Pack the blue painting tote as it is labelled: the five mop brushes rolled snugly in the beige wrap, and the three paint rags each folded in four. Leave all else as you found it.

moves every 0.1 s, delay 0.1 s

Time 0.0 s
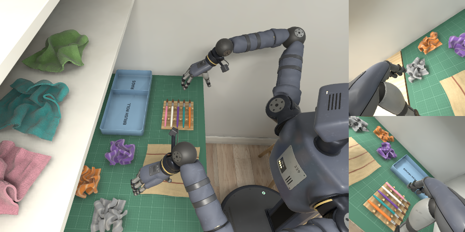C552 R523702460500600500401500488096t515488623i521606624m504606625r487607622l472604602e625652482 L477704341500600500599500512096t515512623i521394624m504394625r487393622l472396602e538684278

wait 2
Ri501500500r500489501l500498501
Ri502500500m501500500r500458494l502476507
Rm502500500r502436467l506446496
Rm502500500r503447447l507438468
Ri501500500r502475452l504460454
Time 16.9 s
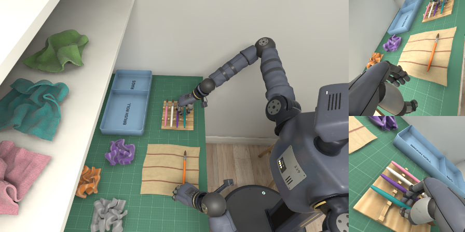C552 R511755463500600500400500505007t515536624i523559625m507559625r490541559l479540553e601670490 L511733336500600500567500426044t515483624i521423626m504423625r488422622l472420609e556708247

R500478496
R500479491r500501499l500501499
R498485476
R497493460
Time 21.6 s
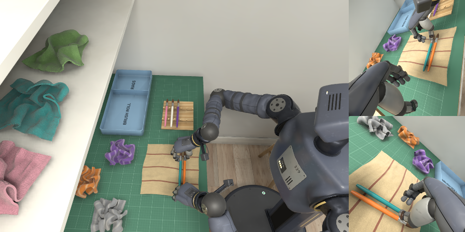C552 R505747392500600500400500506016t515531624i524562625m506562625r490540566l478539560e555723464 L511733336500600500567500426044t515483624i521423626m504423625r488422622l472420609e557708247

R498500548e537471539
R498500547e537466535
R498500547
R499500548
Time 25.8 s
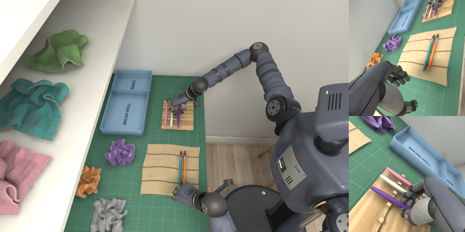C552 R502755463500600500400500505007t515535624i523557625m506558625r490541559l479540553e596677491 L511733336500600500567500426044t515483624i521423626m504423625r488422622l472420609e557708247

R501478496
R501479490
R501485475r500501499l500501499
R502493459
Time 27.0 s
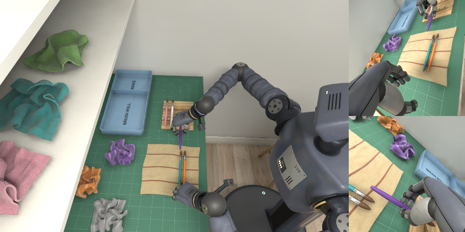C552 R504745420500600500400500505007t515535624i523557625m506558625r490543556l478541551e577705484 L511733336500600500567500426044t515483624i521423626m504423625r488422622l472420609e556708247

R503500450500501500500
R503500450
R503500450
R503502453
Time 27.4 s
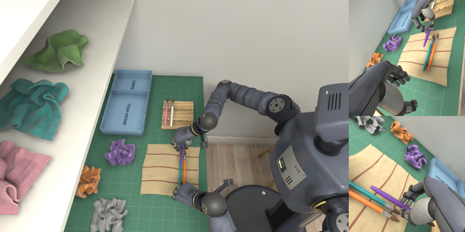C552 R505745398500600500400500506007t515535624i523557625m506558625r490543556l478541551e559721469 L511733336500600500567500426044t515483624i521423626m504423625r488422622l472420609e556708247

R502508462
R501515475e489510479
R501519488e499507492
R501520497e505506500
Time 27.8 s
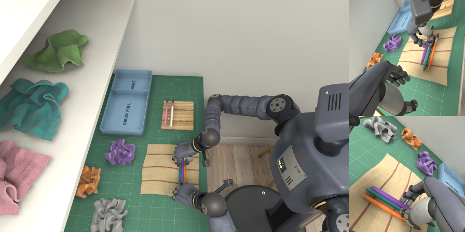C552 R506749382500600500400500506007t515535624i523557625m506558625r490543556l478541551e549728455 L511733336500600500567500426044t515483624i521423626m504423625r488422622l472420609e556708247

R501516500
R500511500
R500505500
hold
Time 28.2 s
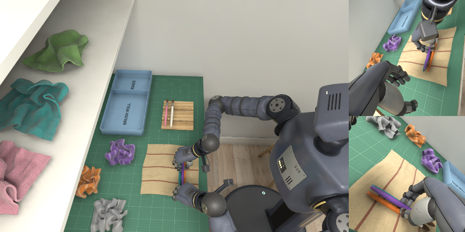C552 R506755381500600500400500506007t515535624i523557625m506558625r490543556l478541551e551730455 L511733336500600500567500426044t515483624i521423626m504423625r488422622l472420609e556708247

hold
hold
R500500500t500505499i500498500m500497499
Rt501500500i500499500m500499500
Rt500498500i500501500m500502500
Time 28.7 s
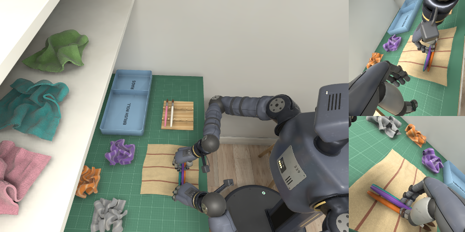C552 R506756381500600500400500506008t515535624i524558625m506558625r490543556l478541551e552730455 L511733336500600500567500426044t515483624i521423626m504423625r488422622l472420609e556708247

Rt500497500i500503500m500503500
Rt500496500i500505500m500505500r500498504l500499504
Rt500497500i500504500m500504500r500499504l500499503
Ri500503500r500498507l501498506
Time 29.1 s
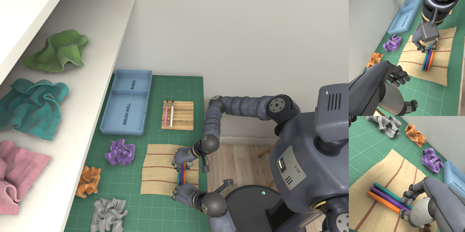C552 R506756381500600500400500506013t515532624i524561625m506561625r490542558l478541552e552730455 L511733336500600500567500426044t515483624i521423626m504423625r488422622l472420609e556708247

Rl501499503
Rr500500504l500500503
Rr500500502l500500502
Rr500500502l501499502
Rl501499502
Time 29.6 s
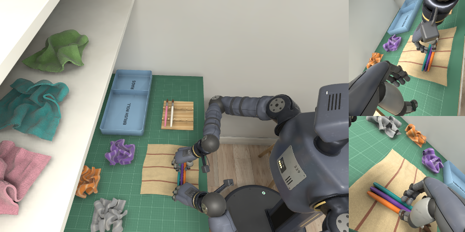C552 R506756381500600500400500506017t515531624i524563625m506563625r490541564l478540558e552730455 L511733336500600500567500426044t515483624i521423626m504423625r488422622l472420609e556708247

Rr500500502
R500494500
R500483500
R499477507
R497479520
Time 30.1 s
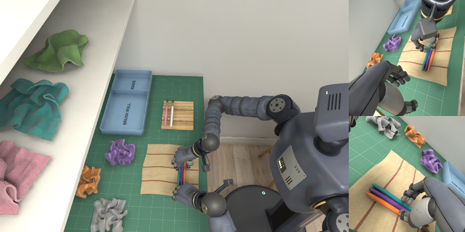C552 R506753381500600500400500506017t515531624i524563625m506563625r490541566l479539559e550729455 L511733336500600500567500426044t515483624i521423626m504423625r488422622l472420609e556708247

R496487533
R494495543
R493499547
R493500548
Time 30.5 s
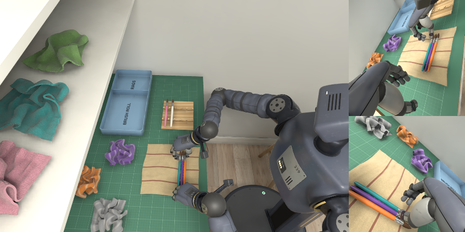C552 R504747394500600500400500506017t515531624i524563625m506563625r490541566l479539559e556723465 L511733336500600500567500426044t515483624i521423626m504423625r488422622l472420609e556708247

R494500548e534470535
R494499548
R493499548
R493500548
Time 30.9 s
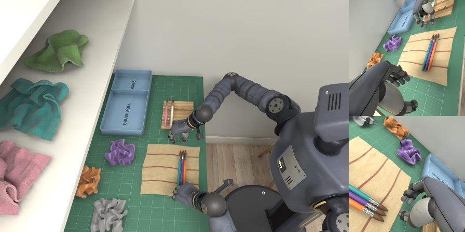C552 R502747415500600500400500506017t515531624i524563625m506563625r490541566l479539559e571711480 L511733336500600500567500426044t515483624i521423626m504423625r488422622l472420609e557708247

R493500548500499500500
R493500548
R493499548
R494500548
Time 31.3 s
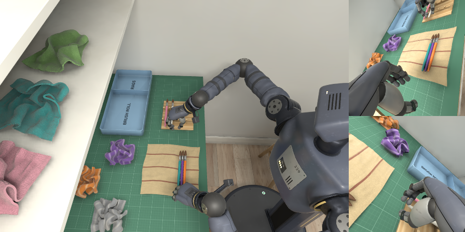C552 R498747436500600500400500505017t515531624i524563625m506563625r490541566l479539559e584697488 L511733336500600500567500426044t515483624i521423626m504423625r488422622l472420609e557708247

R494500548
R493501548
R494505539
R497512524
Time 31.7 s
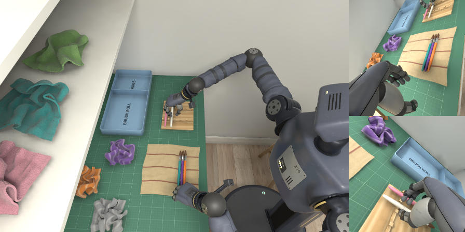C552 R496747457500600500400500505017t515531624i524563625m506563625r490541566l479539559e592685491 L511733336500600500567500426044t515483624i521423626m504423625r488422622l472420609e557708247

R499513511
R500507503
hold
hold
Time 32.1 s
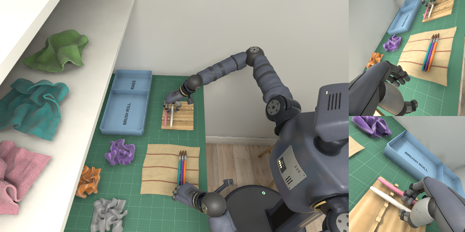C552 R495751464500600500400500505017t515531624i524563625m506563625r490541566l479539559e592683491 L511733336500600500567500426044t515483624i521423626m504423625r488422622l472420609e557708247

hold
R500504500
R499509500
R499511499
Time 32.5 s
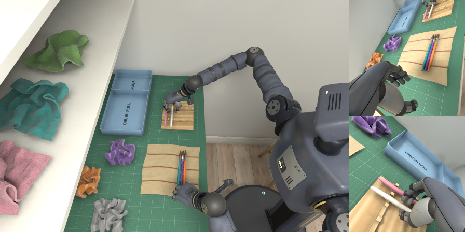C552 R495752463500600500400500505017t515531624i524563625m506563625r490541566l479539559e592684491 L511733336500600500567500426044t515483624i521423626m504423625r488422622l472420609e557708247

R500510500
R500506500
R500502500
hold
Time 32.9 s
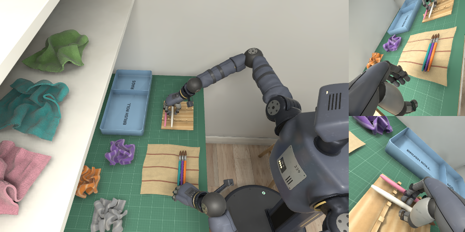C552 R495755463500600500400500505016t515531624i524563625m506562625r490541566l479539559e591685491 L511733336500600500567500426044t515483624i521423626m504423625r488422622l472420609e557708247

hold
Rt500504500i500495500m500496500
hold
Rt500504500i500495500m500496500
Rt500504500i500495500m500495500
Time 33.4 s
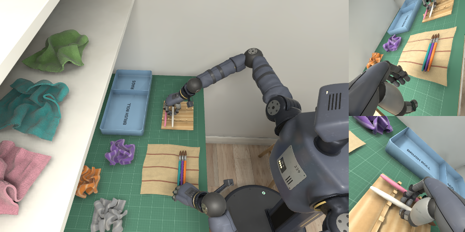C552 R495756463500600500400500505010t515534624i524559625m506559625r490541566l479539559e591686491 L511733336500600500567500426044t515483624i521423626m504423625r488422622l472420609e557708247

Rt500501500i500499500m500499500
Rt501506498i499498499m500498499r500500499
Rt501510497i499496498m500497498r500500497l501500498
Rt501512496i499495498m500496498
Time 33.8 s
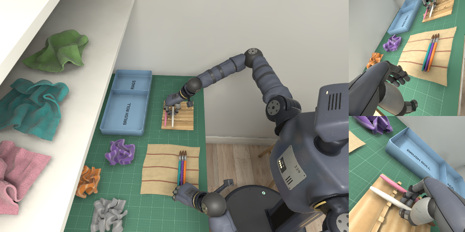C552 R495755463500600500400500505009t515534624i524558626m506558625r490541566l479539559e591686491 L511733336500600500567500426044t515483624i521423626m504423625r488422622l472420609e557708247

Ri499494498m500494498r500500497l501501497
Rr500500497
Rl501500497
Rr500500497l500500498
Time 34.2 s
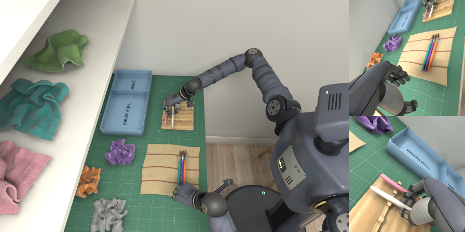C552 R495755463500600500400500505007t515535624i524557625m507558625r490541562l479539556e591686491 L511733336500600500567500426044t515483624i521423626m504423625r488422622l472420609e557708247

hold
R500495500m499495497r500501497l500500498
R500486500
R500479498r500501497l500501498
R501477494
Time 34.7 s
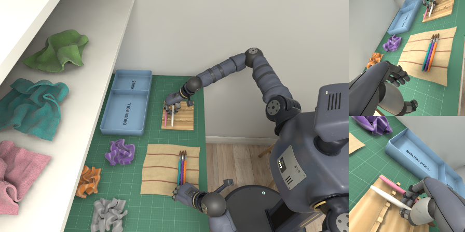C552 R495753463500600500400500505007t515535624i524557625m506558625r490541559l479539553e592685491 L511733336500600500567500426044t515483624i521423626m504423625r488422622l472420609e557708247

R503482482
R506490465r500501499l500501499
R507496453
R508499450
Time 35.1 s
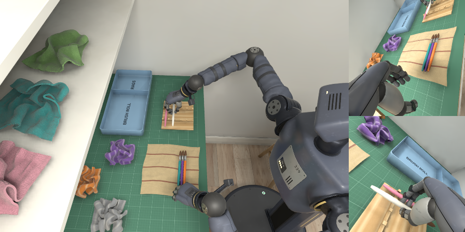C552 R496746455500600500400500505007t515535624i523557625m506557625r490542557l478541552e591685491 L511733336500600500567500426044t515483624i521423626m504423625r488422622l472420609e557708247

R508500450
R508500450
R508500450500501500500e472534487
R508500450
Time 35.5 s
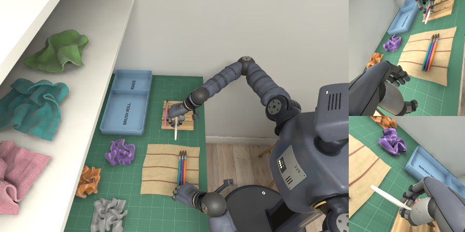C552 R499745434500600500400500505007t515535624i523557625m506557625r490542557l478541551e583698488 L511733336500600500567500426044t515483624i521423626m504423625r488422622l472420609e557708247

R508500450
R508500450
R508500450
R508500450
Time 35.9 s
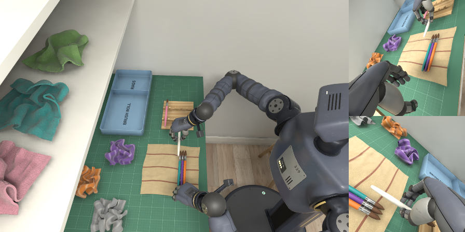C552 R503745412500600500400500506007t515535624i523557625m506557625r490542557l478541551e569713479 L511733336500600500567500426044t515483624i521423626m504423625r488422622l472420609e556708247

R508500450
R508500450
R507504457
R505511468
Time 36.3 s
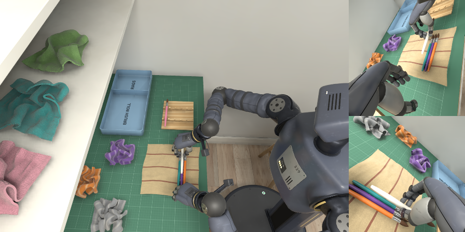C552 R506745390500600500400500506007t515535624i523557625m506557625r490542557l478541551e554725462 L511733336500600500567500426044t515483624i521423626m504423625r488422622l472420609e556708247

R503518482
R502521493e503507497
R501519499e506504503
R500514501e506503503
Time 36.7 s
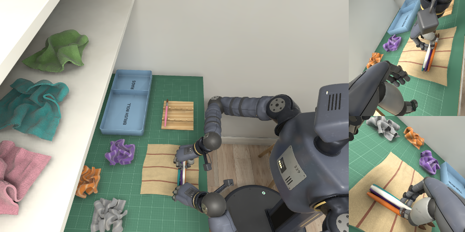C552 R507752381500600500400500506007t515535624i523557625m506557625r490542557l478541551e550730454 L511733336500600500567500426044t515483624i521423626m504423625r488422622l472420609e556708247

R500508500e503502501
R500503500
R500500500500501500500
hold
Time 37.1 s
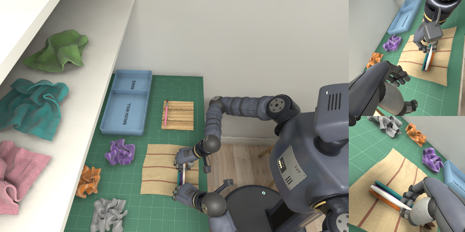C552 R507756381500600500400500506007t515535624i523557625m506557625r490542557l478541551e552731455 L511733336500600500567500426044t515483624i521423626m504423625r488422622l472420609e556708247

R500500500
Rt500505498i500497499m500498499
Rt499500500i500499500m500499500
Rt500499500i500502500m500502500
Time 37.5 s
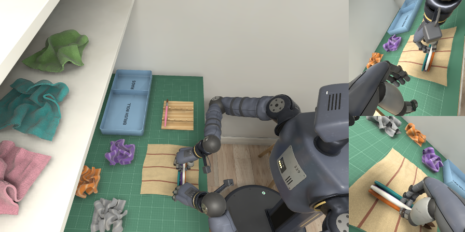C552 R507756381500600500400500507007t515535624i524557625m506558625r490542557l478541551e552731455 L511733336500600500567500426044t515483624i521423626m504423625r488422622l472420609e556708247

Rt500498500i500503500m500503500
Rt501497500i500504500m500504500
Ri500504500r500499501l500499501
Rt500498500m500502500r500499504l501498503
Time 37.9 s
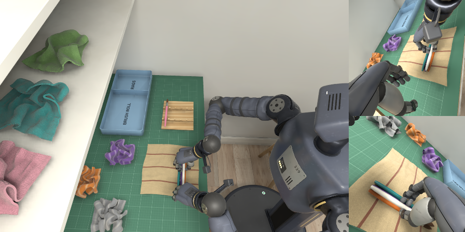C552 R507756381500600500400500507012t515533624i524560625m506560625r490542557l478541551e552731455 L511733336500600500567500426044t515483624i521423626m504423625r488422622l472420609e556708247

Rl501499505
Rr500499503
Rr500499505l500500502
Rr500499505l500500502
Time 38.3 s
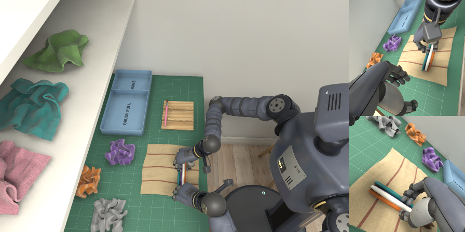C552 R507756381500600500400500507016t515531624i524563625m506562625r490541561l479540555e552731455 L511733336500600500567500426044t515483624i521423626m504423625r488422622l472420609e556708247

hold
Rl500500502
R500493500r500500501l500500502
R500482500
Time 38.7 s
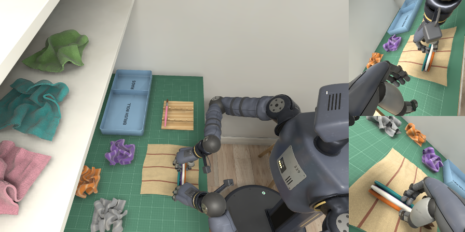C552 R507756381500600500400500507016t515531624i524563625m506562625r490540565l478540558e552731455 L511733336500600500567500426044t515483624i521423626m504423625r488422622l472420609e556708247

R498477507
R495480520
R492487533
R489494543500499500500
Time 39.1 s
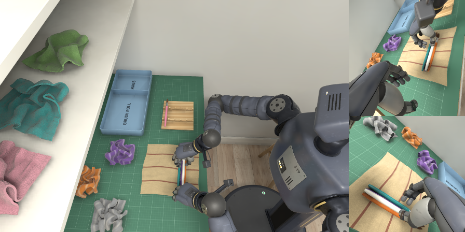C552 R506748385500600500400500507016t515531624i524563625m506562625r490540566l478540559e551727457 L511733336500600500567500426044t515483624i521423626m504423625r488422622l472420609e556708247

R488499548
R488500549e532475538
R487499548e531472534
R487499548
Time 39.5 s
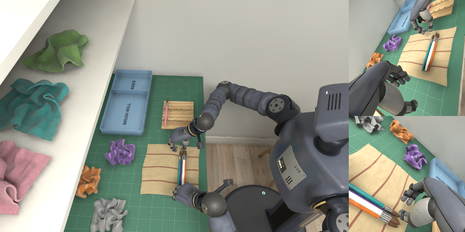C552 R501747404500600500400500506016t515531624i524563625m506562625r490540566l478540559e563718473 L511733336500600500567500426044t515483624i521423626m504423625r488422622l472420609e557708247

R488500548
R488500548
R487500548
R487500548500499500500
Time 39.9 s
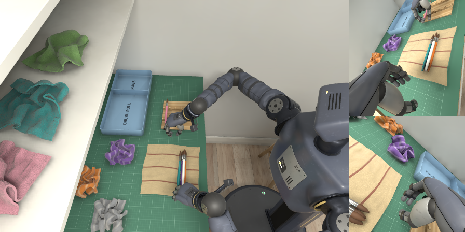C552 R496747425500600500400500506016t515531624i524563625m506562625r490540566l478540559e575707484 L511733336500600500567500426044t515483624i521423626m504423625r488422622l472420609e557708247

R488500548
R488500548
R487500548
R487500548
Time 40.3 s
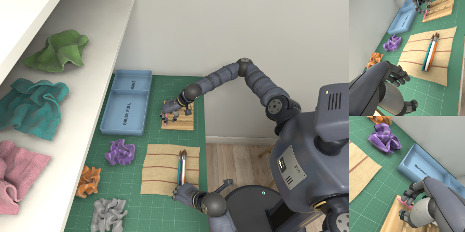C552 R491747446500600500400500505016t515531624i524563625m506562625r490540566l478540559e584697488 L511733336500600500567500426044t515483624i521423626m504423625r488422622l472420609e557708247

R490505540
R494512525
R497513511
R499507503
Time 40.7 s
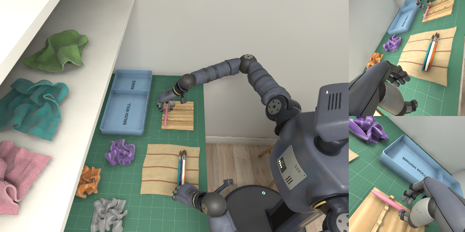C552 R486749463500600500400500505016t515531624i524563625m506562625r490540566l478540559e586694489 L511733336500600500567500426044t515483624i521423626m504423625r488422622l472420609e557708247

hold
hold
hold
hold
R500504500
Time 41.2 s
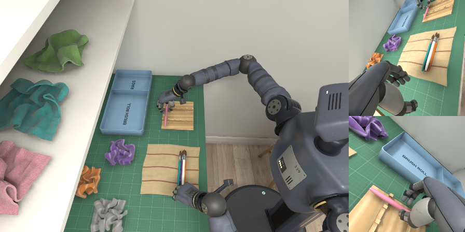C552 R486751464500600500400500505016t515531624i524563625m506562625r490540566l478540559e586694489 L511733336500600500567500426044t515483624i521423626m504423625r488422622l472420609e557708247

R500509500
R500511499
R500510500
R500506500
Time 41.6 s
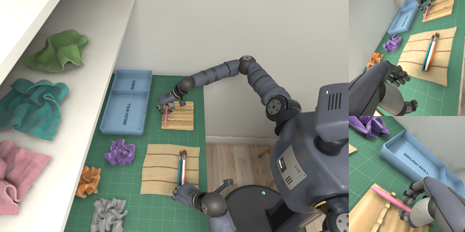C552 R486754464500600500400500505016t515531624i524563625m506562625r490540566l478540559e586695489 L511733336500600500567500426044t515483624i521423626m504423625r488422622l472420609e557708247

hold
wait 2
R500500500t500504500i500495500m500496500
hold
Ri500495500
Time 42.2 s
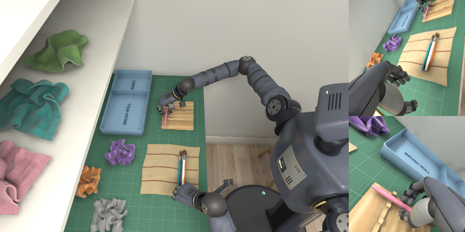C552 R486755464500600500400500505015t515532624i524562625m506562625r490540566l478540559e586696489 L511733336500600500567500426044t515483624i521423626m504423625r488422622l472420609e557708247

Rt500504500i500495500m500496500
Rt500499500i500499500m500496500
Rt500502499i499498499m500500499
Rt501507497i499497498m500499498r500500498l501500499
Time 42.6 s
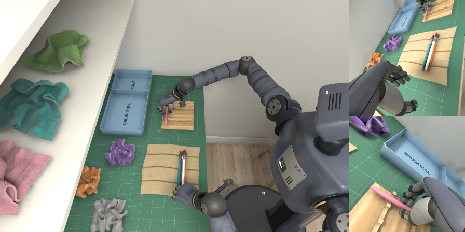C552 R486755464500600500400500505009t515534625i524558626m506558625r490540566l478540559e586696489 L511733336500600500567500426044t515483624i521423626m504423625r488422622l472420609e557708247

Rt501513496i499495498m500498498r500500497l501500497
Rm500496499
Rt501510497r500500497
Ri499494498r500500497l500500498
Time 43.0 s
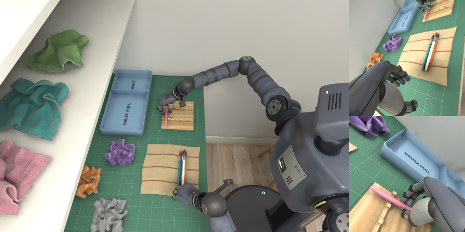C552 R486756464500600500400500505007t515536623i524558625m506558625r490540563l479540557e586696489 L511733336500600500567500426044t515483624i521423626m504423625r488422622l472420609e557708247

Rm500495498l500500498
Rr500500497l500501498
R501495500
R501486500r500501497l500501498
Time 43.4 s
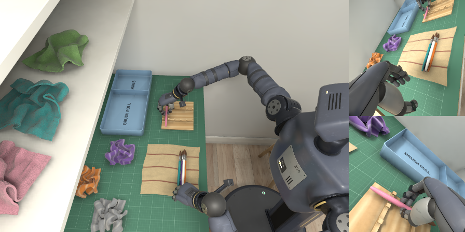C552 R486755464500600500400500505007t515536624i524558625m507558625r490540560l479540554e586696489 L511733336500600500567500426044t515483624i521423626m504423625r488422622l472420609e557708247

R500479498
R501478495
R503482484500500498500r499501498l500501498
R506490467500500495500
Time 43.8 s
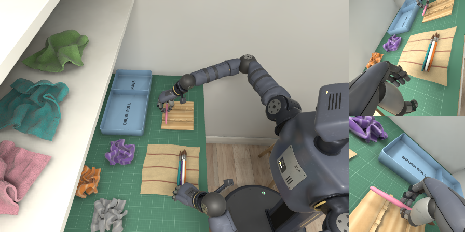C552 R486748463500600500400500505007t515536624i524557625m507558625r491541558l478541553e586693489 L511733336500600500567500426044t515483624i521423626m504423625r488422622l472420609e557708247

R508496455500500494500
R509498451499500493500r500502499
R510499451499500493500e476521488
R510500452500500493500
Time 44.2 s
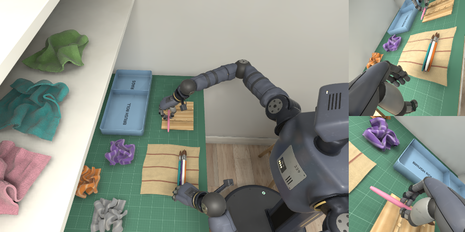C552 R490745446508600499400508505007t515536624i524557625m507558625r490542556l478542551e579701486 L511733336500600500567500426044t515483624i521423626m504423625r488422622l472420609e557708247

R510500452500500493500
R510500451499500493500
R510500451500500494500
R510500451500500494500
